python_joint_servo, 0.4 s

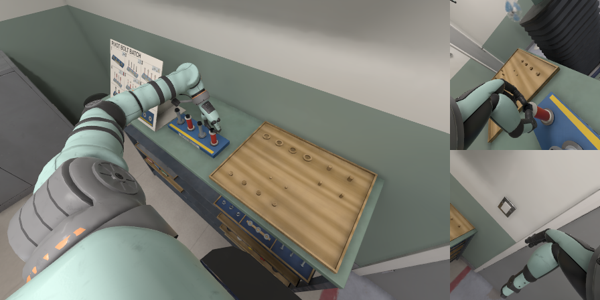R joints 104 99 -51 105 140 -117 75, 405 -351 507, 0 0 -100, 100 0 0, 81, tips 13 -10 103, 18 89 104, 3 90 105. L joints 31 72 -26 76 145 -104 -59, 428 426 93, 0 1 -100, 4 100 1, 6, tips 15 -25 91, 15 -51 91, 6 -38 53. Torso joints 279. Base. Head 40 47. Camera 98 52 582, 45 44 -77, 64 -76 -6
right.servo_j([1.809, 1.729, -0.893, 1.841, 2.438, -2.043, 1.303])
right.gripper.move(0.081)
right.move_thumb(0.013, -0.010, 0.103)
right.move_index(0.018, 0.089, 0.104)
right.move_middle(0.003, 0.090, 0.105)
left.servo_j([0.533, 1.251, -0.445, 1.333, 2.525, -1.814, -1.026])
left.gripper.move(0.006)
left.move_thumb(0.015, -0.025, 0.091)
left.move_index(0.015, -0.051, 0.091)
left.move_middle(0.006, -0.038, 0.053)
torso.move(0.279)
base.move(0.000, 0.000, 0.000)
head.move(0.702, 0.819)

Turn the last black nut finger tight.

left.gripper.move(0.012)
left.move_thumb(0.015, -0.020, 0.091)
left.move_index(0.015, -0.055, 0.092)
left.move_middle(0.006, -0.037, 0.053)
